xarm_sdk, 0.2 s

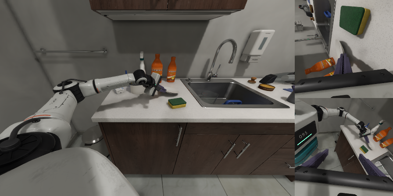R 375 -38 268, -5 76 -65, 95 24 21, 128. L 650 421 49, 82 -1 -57, -57 0 -82, 2. Camera 134 64 359, 60 61 -52, 71 -70 0
right.set_servo_cartesian([374.8, -37.5, 267.8, 162.4, -46.8, 117.0])
right.set_gripper_position(850)
left.set_servo_cartesian([650.4, 420.8, 49.0, -124.5, 0.0, -90.4])
left.set_gripper_position(13)

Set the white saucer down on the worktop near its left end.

right.set_servo_cartesian([374.3, -37.7, 268.2, 162.3, -46.8, 117.0])
left.set_servo_cartesian([640.5, 424.9, 74.0, -124.0, 0.0, -90.4])
left.set_gripper_position(2)
